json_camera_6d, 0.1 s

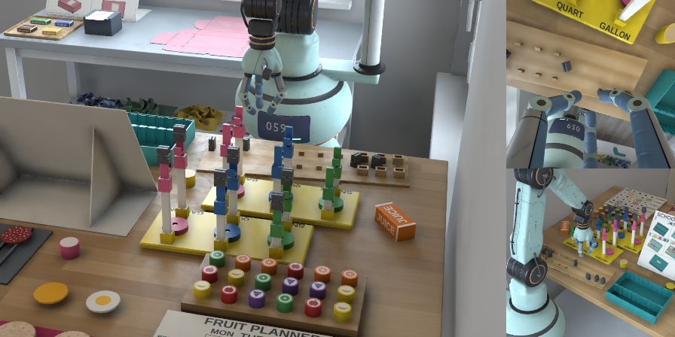R 19 -146 1839, -1 89 45, -92 -19 35, 32, tips 0 -24 146, 21 12 146, -21 12 147. Base. Camera 862, 1 -89 -46
{"arm": {"position": [0.019, -0.146, 1.839], "rotation": [-0.398, 0.412, -0.820, -0.917, -0.190, 0.350], "gripper": 0.032, "thumb": [0.000, -0.024, 0.146], "index": [0.021, 0.012, 0.146], "middle": [-0.021, 0.012, 0.147]}, "base": [0.000, 0.000, 0.000]}

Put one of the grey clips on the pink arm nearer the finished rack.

{"arm": {"position": [-0.006, -0.136, 1.876], "rotation": [-0.414, 0.416, -0.810, -0.910, -0.198, 0.364], "gripper": 0.032, "thumb": [0.000, -0.024, 0.146], "index": [0.021, 0.012, 0.146], "middle": [-0.021, 0.012, 0.146]}, "base": [0.000, 0.000, 0.000]}
